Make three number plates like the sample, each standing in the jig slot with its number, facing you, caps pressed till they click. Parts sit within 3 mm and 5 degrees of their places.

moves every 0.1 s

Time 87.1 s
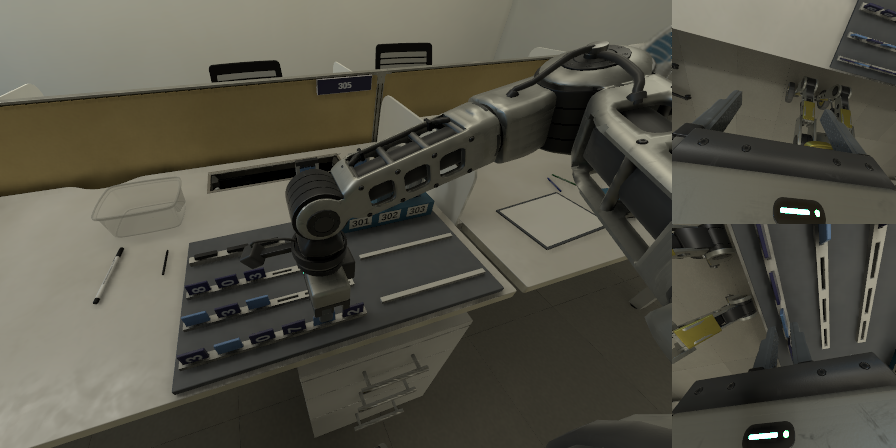C542 R496601307500600500469500595018e563523322 L407542260500600500595500532110e376518202 E482542

R500513501
R501516500
R501514500
R500508500
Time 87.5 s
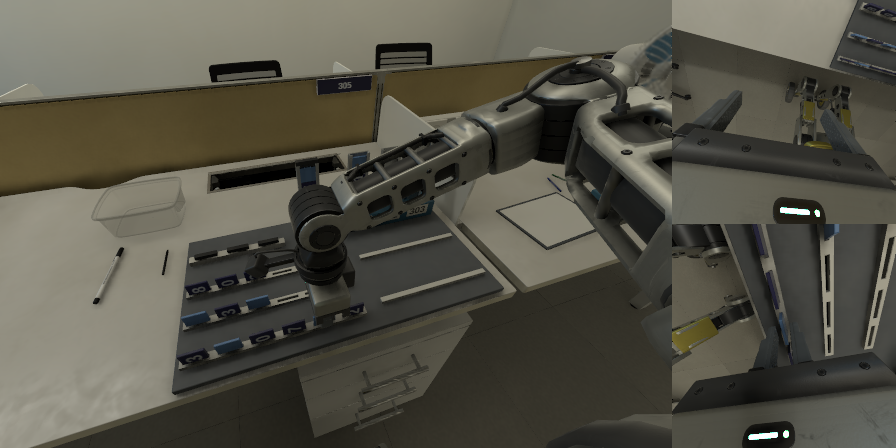C542 R496607308500600500469500595018e562527322 L407542260500600500595500532110e376518202 E482542

hold
R500500500
R500500500500500501482
hold
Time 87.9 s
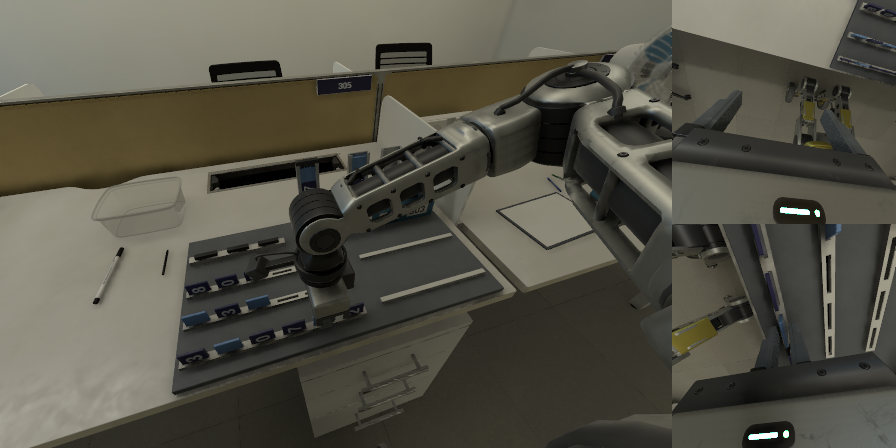C542 R496607308500600500469500595003e562527322 L407542260500600500595500532110e376518202 E482542

hold
hold
hold
hold
R500491500
